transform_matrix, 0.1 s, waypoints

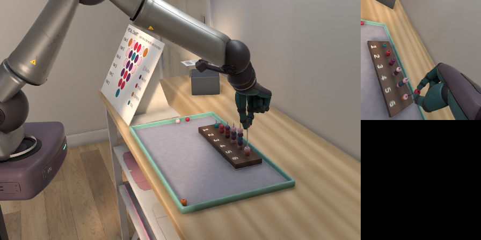R 630 172 125, -1 0 -100, 51 86 0, 4, tips 15 33 124, 16 58 126, 7 45 64, -10 42 56, -22 41 51. Camera 521 -921 598, -6 92 -39, 100 4 -5
matrix: -0.858 0.514 -0.006 0.630 0.514 0.858 0.002 0.172 0.006 -0.001 -1.000 0.125; gripper: 0.004; thumb: 0.015 0.033 0.124; index: 0.016 0.058 0.126; middle: 0.007 0.045 0.064; ring: -0.010 0.042 0.056; little: -0.022 0.041 0.051

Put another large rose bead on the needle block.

matrix: -0.858 0.513 0.004 0.630 0.513 0.858 0.001 0.172 -0.003 0.003 -1.000 0.119; gripper: 0.000; thumb: 0.016 0.041 0.122; index: 0.017 0.049 0.123; middle: 0.007 0.045 0.063; little: -0.021 0.041 0.051
